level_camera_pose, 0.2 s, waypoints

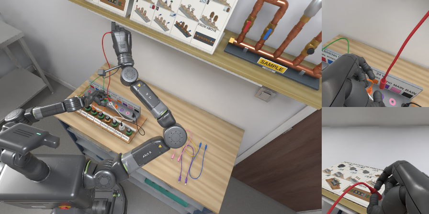R -148 497 715, -30 17 94, -5 -99 16, 2, tips 18 34 106, 19 57 107, 6 45 62, -10 43 56, -22 42 50. L -226 957 669, 77 64 7, 10 -1 -99, 13, tips 17 -27 107, 17 -67 108, 6 -44 74, -9 -40 66, -21 -39 59. Base. Camera 2035, 9 83 56, 99 -10 0
R463624429470517594495401516002t500500500i500500500m500500500r500500500l500500500 L443739417577564507510499401013t500500500i500500500m500500500r500500500l500500500 B500500500

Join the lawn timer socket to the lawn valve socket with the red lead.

R463624429470517594495401516000t500504498i501495498m500500501 L446738418579561509510501401013i500499500l501501500 B499500500
